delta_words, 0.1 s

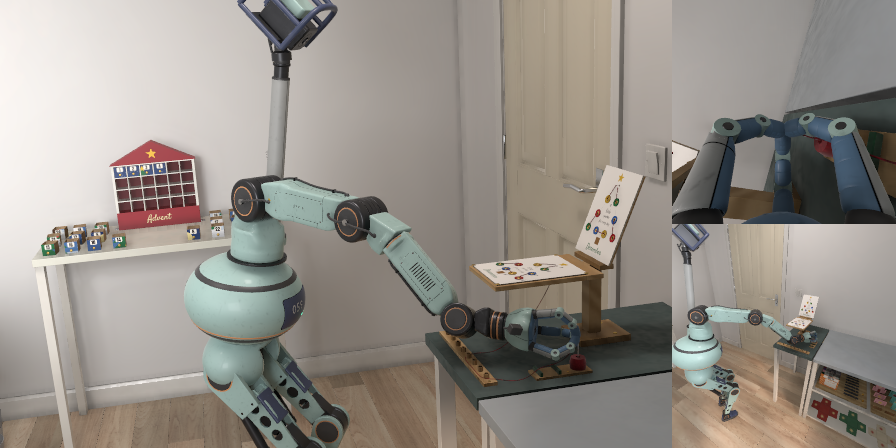R 455 640 1521, 91 4 -42, 4 98 17, 0, tips 0 -6 133, 7 4 133, -6 2 133. Base. Camera 1517, -2 24 97, 100 7 0

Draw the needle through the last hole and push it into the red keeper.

R down 2 tipaway 0 open 15t500488500i508505499m491507500 B500500500
